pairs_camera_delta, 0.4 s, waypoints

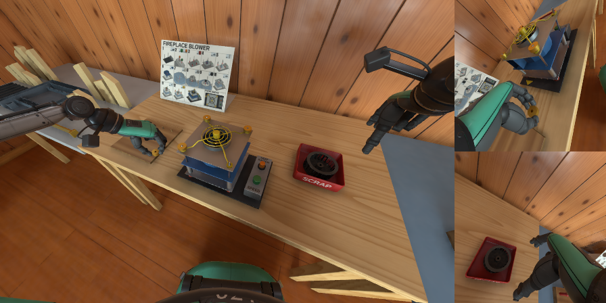R 350 -41 367, 1 66 75, 63 -59 51, 96, tips 15 -12 123, 23 106 124, 6 106 126, -10 40 66, -22 39 60. L -251 -1 527, 1 64 77, -90 34 -27, 19, tips 15 -29 124, 24 -63 126, 6 -63 125, -10 -42 56, -22 -41 51. Base. Head 4 41. Camera 481, -1 -66 -75

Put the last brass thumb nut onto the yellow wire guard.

R: position x=+0 y=+0 z=+0 thumb thumb_x=+0 thumb_y=+0 thumb_z=+0 index index_x=+0 index_y=+0 index_z=+0 middle middle_x=+0 middle_y=+1 middle_z=+0 ring ring_x=+0 ring_y=+0 ring_z=+0 little little_x=+0 little_y=+0 little_z=+0 | L: position x=+10 y=-70 z=-90 rotation rx=+0.0 ry=-3.3 rz=-3.8 grip=-15 thumb thumb_x=+1 thumb_y=-15 thumb_z=-5 index index_x=-1 index_y=+8 index_z=-2 middle middle_x=+0 middle_y=+6 middle_z=-2 ring ring_x=+0 ring_y=+0 ring_z=+0 little little_x=+0 little_y=+0 little_z=+0 | base forward=+0 left=+0 turn_left=+0.0
